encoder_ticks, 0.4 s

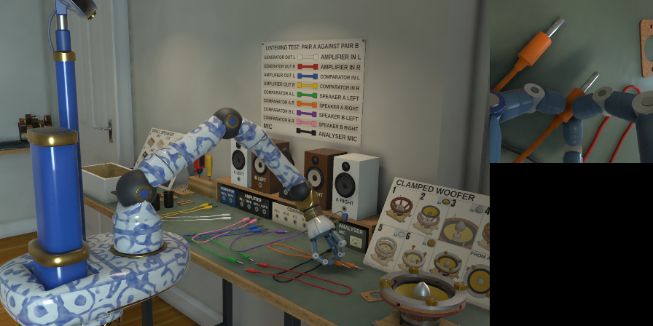R joints 6 54 -17 87 140 -34 -15, 571 -304 32, 3 -60 -80, -84 -45 30, 10, tips 0 -14 133, 8 5 130, -13 9 133. Torso joints 525. Base. Camera -591 -1249 642, 63 75 -20, 77 -64 0
2111,2666,1855,3042,3639,1657,1881,10,0,-14,133,8,5,130,-13,9,133,525,0,0,2048

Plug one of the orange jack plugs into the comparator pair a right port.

2025,2532,1827,3219,3536,1744,1887,0,0,-11,131,7,5,130,-8,5,130,525,0,0,2048
